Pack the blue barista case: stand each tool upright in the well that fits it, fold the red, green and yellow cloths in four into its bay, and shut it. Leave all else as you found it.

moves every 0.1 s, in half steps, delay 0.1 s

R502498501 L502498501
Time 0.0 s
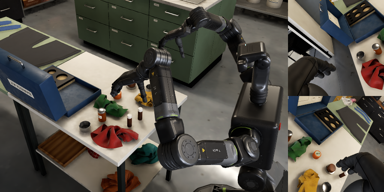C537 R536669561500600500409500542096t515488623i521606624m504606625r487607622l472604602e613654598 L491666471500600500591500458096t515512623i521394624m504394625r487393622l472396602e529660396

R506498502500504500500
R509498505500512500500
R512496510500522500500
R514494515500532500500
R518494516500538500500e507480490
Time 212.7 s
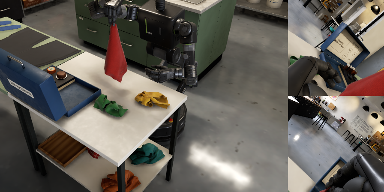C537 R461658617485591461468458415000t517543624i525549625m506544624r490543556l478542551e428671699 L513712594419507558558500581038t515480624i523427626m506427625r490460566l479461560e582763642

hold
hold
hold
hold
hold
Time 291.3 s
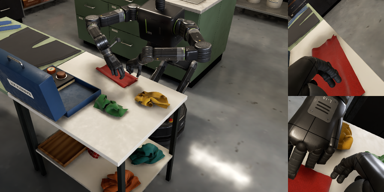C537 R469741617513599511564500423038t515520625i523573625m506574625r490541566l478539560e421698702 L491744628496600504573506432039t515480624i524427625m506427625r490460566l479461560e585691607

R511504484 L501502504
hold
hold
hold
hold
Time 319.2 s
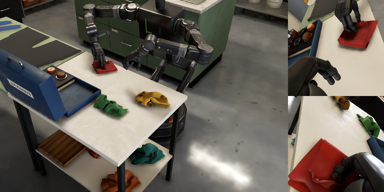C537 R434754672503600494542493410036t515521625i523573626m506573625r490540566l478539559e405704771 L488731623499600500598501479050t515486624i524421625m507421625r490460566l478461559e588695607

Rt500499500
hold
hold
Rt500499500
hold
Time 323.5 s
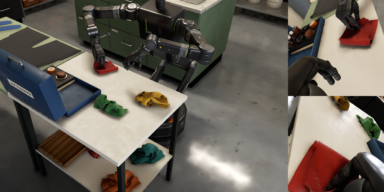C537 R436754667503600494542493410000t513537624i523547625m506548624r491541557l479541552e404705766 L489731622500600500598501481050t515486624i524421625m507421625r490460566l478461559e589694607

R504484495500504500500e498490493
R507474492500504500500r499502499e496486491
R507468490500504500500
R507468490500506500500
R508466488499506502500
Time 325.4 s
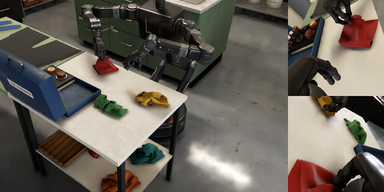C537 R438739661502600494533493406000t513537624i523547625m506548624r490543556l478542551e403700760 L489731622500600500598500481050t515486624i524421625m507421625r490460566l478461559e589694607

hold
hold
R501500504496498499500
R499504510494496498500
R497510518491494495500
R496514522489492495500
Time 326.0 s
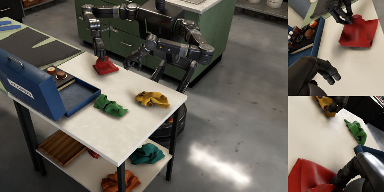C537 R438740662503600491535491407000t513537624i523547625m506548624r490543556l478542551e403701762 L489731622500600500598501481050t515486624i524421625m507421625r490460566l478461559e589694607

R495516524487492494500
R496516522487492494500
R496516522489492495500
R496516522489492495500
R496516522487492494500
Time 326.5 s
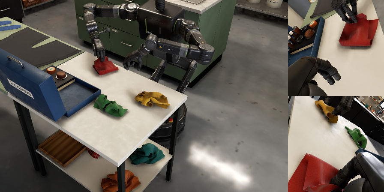C537 R437745667509598481541479411000t513537624i523547625m506548624r490543556l478542551e405703772 L489730622500600500598501481050t515486624i524421625m507421625r490460566l478461559e589694607

R495516524487492494500
R494516521489492495500
R495514517489494495500
R496510513490494497500
R498508514492496498500
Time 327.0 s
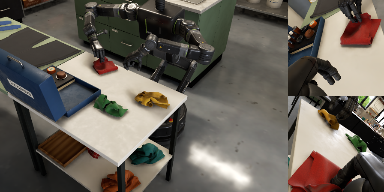C537 R435749672516595472545468417000t513537624i523547625m506548624r490543556l478542551e407704781 L489731622500600500598500481050t515486624i524421625m507421625r490460566l478461559e589694607

R499508512493498496500
R499508512493498496500
R499508512493498496500
R497506512493498496500
R497504510493498496500
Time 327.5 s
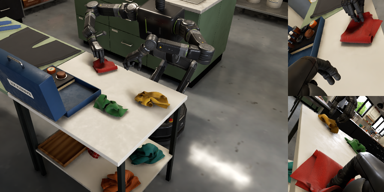C537 R434751675519592466546461420000t513537624i523547625m506548624r490543556l478542551e409704785 L489731622500600500598500481050t515486624i524421625m507421625r490460566l478461559e589694607

R500504506
hold
R502498501498500499500
hold
hold
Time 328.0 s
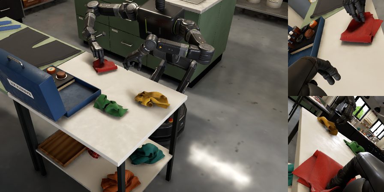C537 R434752676521591464546458422000t513537624i523547625m506548624r490543556l478542551e410704787 L489731622500600500598500481050t515486624i524421625m507421625r490460566l478461559e589694607

hold
R501498504t504518493i498493497m500494496
R500498506t503508497i500503500m500503499r501498503l501499503
R498498506t502496500i501514502m501513501r500498507l501497505
R498498506t501490501i501516501m500516501r500499505l500498504
R498498506t501488501i500517500m500514501r500500503
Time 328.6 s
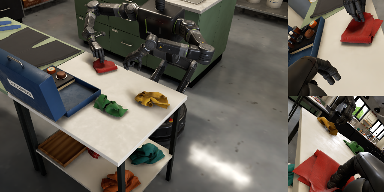C537 R434752676521591463546458422004t515537623i523555626m506557625r490541561l479539555e410704787 L489731622500600500598500481050t515486624i524421625m507421625r490460566l478461559e589694607

R500498506t500493500i500507499m500506500r500500502l500500502
R500498506t500498500m500501500r500500502
R498498506i500499500r500500502
R498498506r500500502l501500502
R498498506r500500502
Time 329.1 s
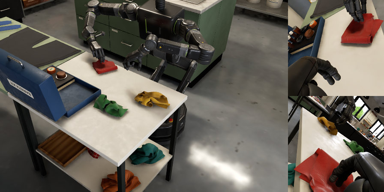C537 R433752678521591463546458422023t515528624i524566625m506565625r490541564l478539558e410703788 L489731622500600500598500481050t515486624i524421625m507421625r490460566l478461559e589694607

hold
Rl500500501
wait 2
R502492501503498503500t500494500i500506500m500506500
R502484501509498505500t500491500i500509500m500509500
R504476499514500508500
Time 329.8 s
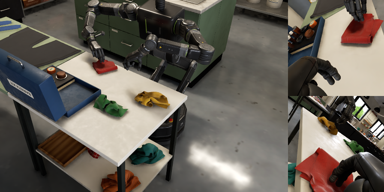C537 R432752678521591464546459422025t515527624i524567625m506567625r490541566l479539560e411703789 L489731622500600500598500481050t515486624i524421625m507421625r490460566l478461559e589695607

R505472497516500509500
R506468493518500511500t500499500
R507468490519500512500
R512472479518500511500
R520474468518500509500e478498439
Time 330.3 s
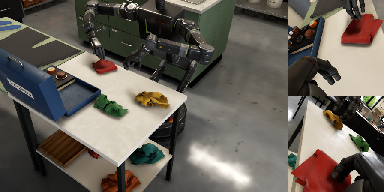C537 R433746678513597478549474417040t515519624i524574625m506574625r490541566l479539560e408702784 L489731622500600500598500481050t515486624i524421625m507421625r490460566l478461559e589694607

R524474461516500509500
R524472461516502511500
R523474463516502511500
R525476465516500509500
R521480471514500508500
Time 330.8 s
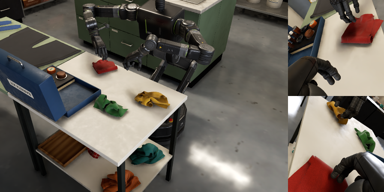C537 R437740669504600492550491414040t515519624i524574625m506574625r490541566l479539560e404702767 L489731622500600500598500481050t515486624i524421625m507421625r490460566l478461559e588695607

R515484477510500507500
R508490488
hold
R501498502
hold
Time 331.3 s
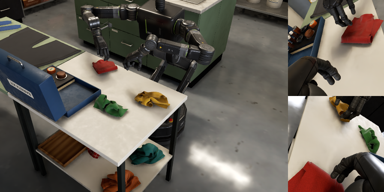C537 R440737664500600500550500414040t515519624i524574625m506574625r490541566l479539560e402700757 L489731622500600500598501481050t515486624i524421625m507421625r490460566l478461559e589695607

hold
R506504493502500501500t500505500i500495500m500495500
R511510484504500501500
R515516475506500502500t500505500i500495500m500495500
R518520468507502504500i500498500m500499500
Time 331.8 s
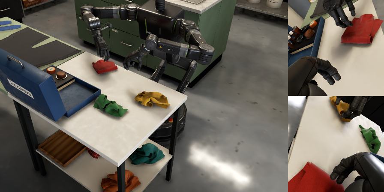C537 R441738663499600501550502414033t515523624i524571625m506571625r490541566l479539560e402700754 L489730622500600500598500481050t515486624i524421625m507421625r490460566l478461559e589695607

R518524466507502506500t501510498i500495499m500496499r500500498l500500498
R521524464507502504500t500501500i500499500m500499500r500499500l501500500
R520522468507502504500
R517522471505500504500l500500501
R509520482503500503500i500501500
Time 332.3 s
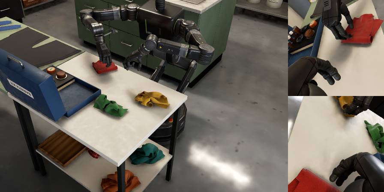C537 R446744654496600508549509413025t515527624i524567625m506567625r490540565l479539559e403702741 L489731622500600500598500481050t515486624i524421625m507421625r490460566l478461559e589695607

R504520493
R502518499
R502520501
R502520499e501504498
R502520499
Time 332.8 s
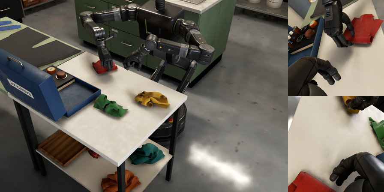C537 R447750652495599510549511413027t515526624i524568625m506568625r490540566l478539560e404704738 L489730622499600500598501481050t515486624i524421625m507421625r490460566l478461559e589695607

R502514499
R502510501
hold
hold
hold
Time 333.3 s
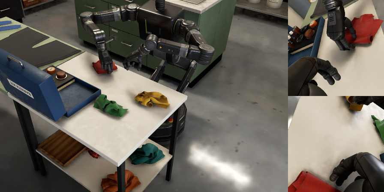C537 R447754651495599510549511413027t515526624i524568625m506568625r490540566l478539560e404705737 L489731622499600500598501481050t515486624i524421625m507421625r490460566l478461559e589695607

Rt500505500i500495500m500496500
R499498504
Ri500495500m500495500
R498500506t500504500i500495500m500495500
Ri500495500m500495500
R499498504t500504500i500495500m500495500
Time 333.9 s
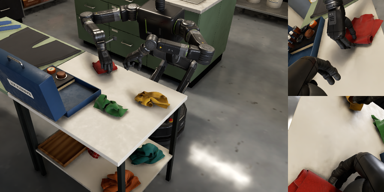C537 R447754652495599510549511413014t515532624i524561625m506561625r490540566l478539560e404705738 L489731622499600500598501481050t515486624i524421625m507421625r490460566l478461559e589695607

Rt500504500i500495500m500495500
R501498502t500504500i500495500m500495500
R501498502t500504500i500494500m500495500
Rt500504500i500494500m500495500
Rt500505500i500494499m500495500
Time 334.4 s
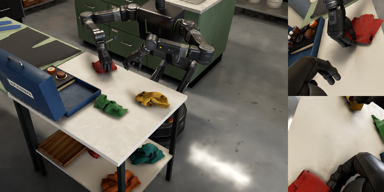C537 R447754652495599510549511413002t515537625i524554626m506554625r490540566l478539560e404706738 L489731622499600500598501481050t515486624i524421625m507421625r490460566l478461559e589695607

Rt500506500i500493499m500494500
Rm500494499
Rt501513496i498493498m499495497l501500499
Rt502522492i496491496m499490494r500500497l501500497
Rt503529488i495489495m498487492
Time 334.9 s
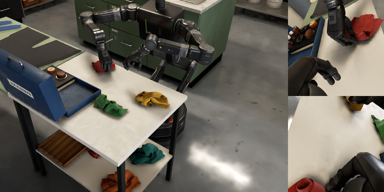C537 R447753652495599510549511413000t514537626i524547625m506551626r490540566l479539559e404705738 L489731622499600500598501481050t515486624i524421625m507421625r490460566l478461559e589695607

Rm498487493r500500497l501500497
Rt503527489r500500497l501500497
hold
Rr500500497l500500498
Rr500501497l500500498
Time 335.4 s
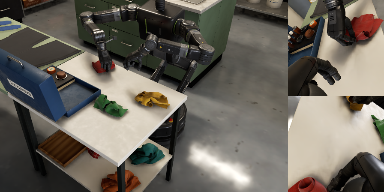C537 R447753652495599510549511413000t514538625i521547625m507551626r490539561l479539555e404705738 L489731622499600500598501481050t515486624i524421625m507421625r490460566l478461559e589695607

R499496502
R498490506498502499500r500501498l500501498
R495482509
R495472511496502499500r499501499l500501499
R497468512496504499500l500501499
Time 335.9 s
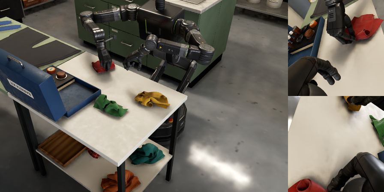C537 R446751653495599509548510413000t514538625i521547625m507551626r490541557l479540552e404705740 L489731622500600500598501481050t515486624i524421625m507421625r490460566l478461559e589695607

R497466512496504499500r500501499
R497468512497504497500r500502499l500501499
R495468511
R495468511496504499500
R495466509496504499500
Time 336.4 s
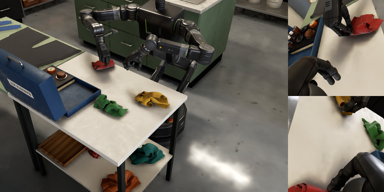C537 R445744655497600506545507411000t514538625i521547625m507551626r490543556l478541551e403702744 L489731622499600500598501481050t515486624i524421625m507421625r490460566l478461559e589695607

R495464509496508499500
R494458505499512498500
R493454502498514499500e498476506
R492452500496514499500
R493454502496514499500
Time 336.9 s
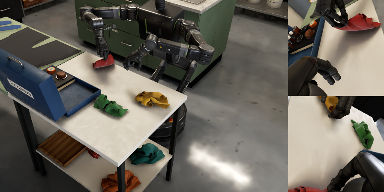C537 R443734656499600503537504407000t514538625i521547625m507550626r490543556l478541551e403698747 L489730622500600500598501481050t515486624i524421625m507421625r490460566l478461559e589695607

R493454502496514499500
R494454500496514499500
R494454498496516499500
R493460494496518499500
R492470483496522499500
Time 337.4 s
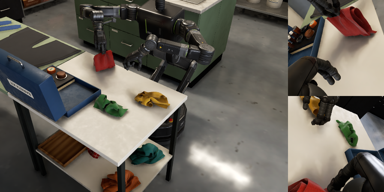C537 R441722656500600500524500403000t514538625i521547625m507550626r490543556l478541551e402694748 L489731622500600500598500481050t515486624i524421625m507421625r490460566l478461559e589695607

R492476477496526501500
R493478475496526501500
R493476475494526500500
R492476477494528500500
R492476477494528500500e504482480
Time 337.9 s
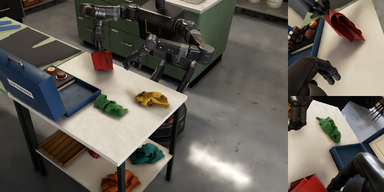C537 R438716650500600496502496400000t514538625i521547625m507550626r490543556l478541551e403691744 L489731622500600500598500481050t515486624i524421625m507421625r490460566l478461559e589695607

R494478477494526500500e504482480
R493480479496522501500
R496484484496518501500
R498488491
hold
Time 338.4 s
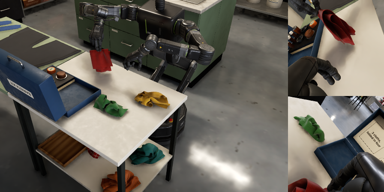C537 R437712644499600491482491402000t514538625i521548625m507550626r490543556l478541551e404687739 L489731622500600500598501481050t515486624i524421625m507421625r490460566l478461559e589695607

R501498502500502500500
hold
hold
hold
hold
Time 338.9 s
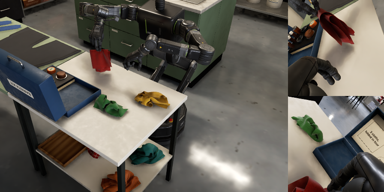C537 R437712644499600491481491402000t514538625i521548625m507550626r490543556l478541551e404687739 L489731622499600500598501481050t515486624i524421625m507421625r490460566l478461559e589695607

hold
hold
hold
hold
hold
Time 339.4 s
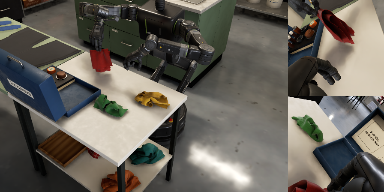C537 R437712644499600491481491402000t514538625i521548625m507550626r490543556l478541551e404687739 L489731622500600500598501481050t515486624i524421625m507421625r490460566l478461559e589695607

hold
hold
hold
hold
hold
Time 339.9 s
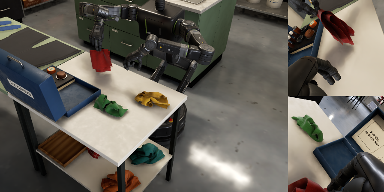C537 R437712644499600491481491402000t514538625i521548625m507550626r490543556l478541551e404687739 L489731622500600500598501481050t515486624i524421625m507421625r490460566l478461559e589695607

hold
hold
hold
hold
hold
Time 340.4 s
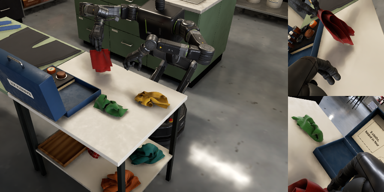C537 R437712644499600491481491402000t514538625i521548625m507550626r490543556l478541551e404687739 L489731622499600500598501481050t515486624i524421625m507421625r490460566l478461559e589695607

hold
hold
hold
R501496502500492500500 L500496500504498499500t500498500m500501500e496494501
R501494504502484501500 L497496497509494498500t500494500i499503500m500503500r500500499l501500500e494494500
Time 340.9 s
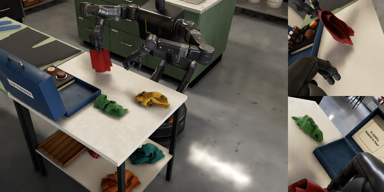C537 R437712644499600492482491402000t514538625i521548625m507550626r490543556l478541551e404687739 L489731622500600500598500481050t515486624i524421625m507421625r490460566l478461559e589695607

R500492506502474501500 L493494494517492499500t500498500i500502500m500502500r499500500
R500494508504466501500 L492494493521490500500t500496500i500502500m500502500r500500499
R500492508504464501500 L492492493523488500500t500502500m499500500r500500501
R502490509504464501500 L492492493523488498500
R502490509504464499500 L494492492523488498500m500499500
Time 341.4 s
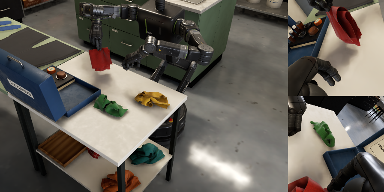C537 R436711645500600494508494400000t514538625i521547625m507550626r490543556l478541551e404688740 L487729621500599517599502490044t515482624i524423625m506423625r490460566l479461559e588695607

R502492509504462499500 L492492491523488498500
R502494509504462501500 L492492491521488498500
R502492507504462501500 L492494491521488498500
R502490507504462501500 L492494493523488498500
R502492509504462501500 L492494493523486500500
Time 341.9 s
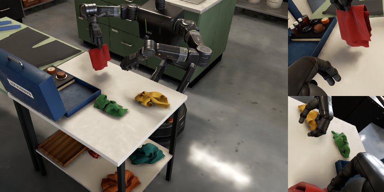C537 R437709647501600498540498408000t514538625i521547625m507550626r490543556l478541551e404690739 L484728619499593536600501501046t515484624i524423625m506422625r490460566l479461559e586697607

R502494509504464501500 L492492493523488500500
R502494509502464501500e504498480 L492492493522488502500
R502492507500462500500e504498480 L489494495522488502500
R502494507500462500500e506500481 L487496494522488504500e498510499
R504496507500462500500 L487494494524488505500
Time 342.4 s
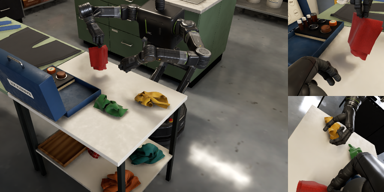C537 R437708649500600500568500427000t514538625i521546624m507550626r490543556l478541551e405690735 L481726618493584554599501512046t515484624i524423625m506422625r490460566l479461559e585701607

R504496509500464500500 L487494494524486505500
R504496509500464500500 L488496497524488505500
R502496509500462500500 L487496494521488506500
R502496507500462500500 L489496495521488506500
R502496507500464500500 L488496497522488504500
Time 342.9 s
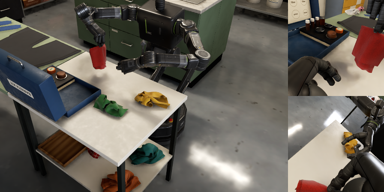C537 R437707651500600500588500453000t514539625i521546624m507551626r490543556l478541551e406691729 L477725616482571569597502523046t515484624i524423625m506422625r490460566l479461559e584704607

R504496507500464500500 L488494497524486505500
R504496509502462501500 L487496496524488505500
R504496509501462502500 L484496497521488506500
R504496507500462500500e512492472 L482498499521490506500
R502498507500464500500 L479498500521490508500
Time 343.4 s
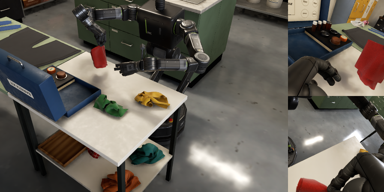C537 R438707652500600500599500485000t514539625i521546624m507551626r490543556l478541551e409691722 L473724616471555579594500534046t515484624i524423625m506422625r490460566l479461559e584709608

R500498506500464500500e513484477 L479500502520490510500
R502498507500462500500e512478479 L478500504520490510500
R502496507500462500500e513472483 L479498502520490510500
R502498507500464500500e513476477 L479500502520490510500
R503496505499464502500e515474477 L477498502520490510500
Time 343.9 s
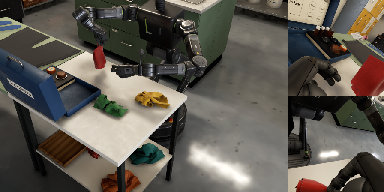C537 R438707654500600500598500518000t514539625i521546624m507551626r490543556l478541551e412687717 L467723616461537584591501542046t515484624i524423625m506422625r490460566l479461559e582715609

R502500507499462502500e514478479 L478502504521492508500
R502498507500462500500e517464486 L478498504521492508500
R502498507500470500500e514462489 L482498505517492507500
R503496505500480500500e512464495 L487498502513494506500
R501498504500488500500
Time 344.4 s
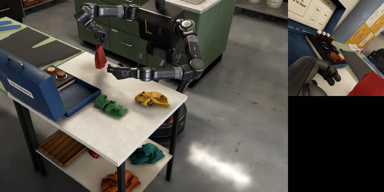C537 R438707655500600500589500546000t514539625i521546624m507551626r490543556l478541551e415679713 L461723616453520586587500548046t515484624i524423625m506422625r490460566l479461559e580721611

L498496501
hold
R501500502
hold
hold
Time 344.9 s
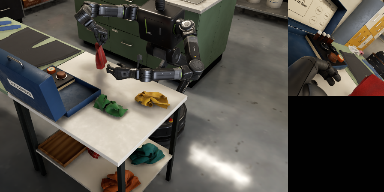C537 R438707655500600500587500549000t514539625i521546624m507551626r490543556l478541551e416676713 L461723616452518586587500549046t515484624i524423625m506422625r490460566l479461559e579723611

hold
L499496504
hold
hold
L501498502
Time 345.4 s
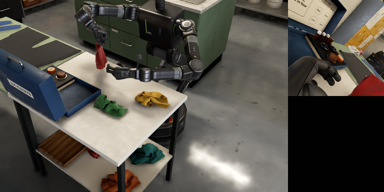C537 R438707655500600500587500549000t514539625i521546624m507551626r490543556l478541551e416676713 L460723616452518586587500549046t515484624i524423625m506422625r490460566l479461559e579723611

hold
hold
hold
hold
hold
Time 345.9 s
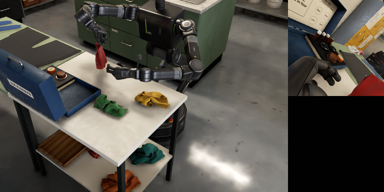C537 R438707655500600500587500549000t514539625i521546624m507551626r490543556l478541551e416676713 L460723616452518586587500549046t515484624i524423625m506422625r490460566l479461559e579723611

hold
hold
hold
hold
hold
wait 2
